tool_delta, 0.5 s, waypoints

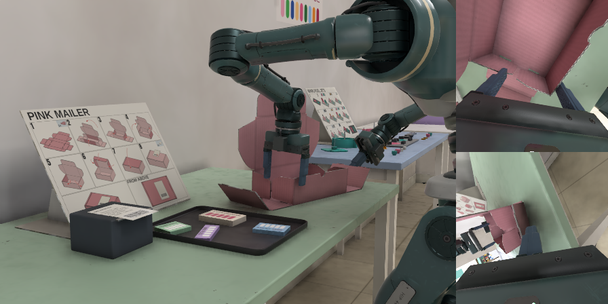R 395 283 1636, -68 64 -36, 50 76 42, 0. L 149 257 1355, -5 100 5, 80 7 -60, 97. Base. Camera 326, 0 14 99, 100 1 0

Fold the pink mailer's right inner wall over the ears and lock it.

R494474536503500500539 L498504509495499500499 B500500500
